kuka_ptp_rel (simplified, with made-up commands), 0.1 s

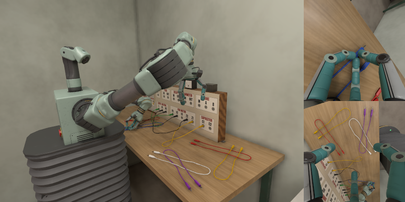R joints 137 51 -111 95 164 -132 -49, 448 -337 1150, 5 -5 -100, -74 67 -6, 95, tips 0 -56 147, 48 28 146, -48 28 146. L joints 78 38 -92 93 -131 144 166, 381 247 830, -61 17 -78, -75 21 63, 7, tips 0 18 147, 8 0 142, -8 0 142. Torso joints 302. Base. Camera -70 -883 1330, 49 84 -24, 85 -52 -6

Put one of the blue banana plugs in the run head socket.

R: GRIP(95.7)
L: PTP_REL {A1 0.24, A2 0.07, A3 -0.04, A4 0.12, A5 0.08, A6 0.18, A7 -0.06}
L: GRIP(0.0)
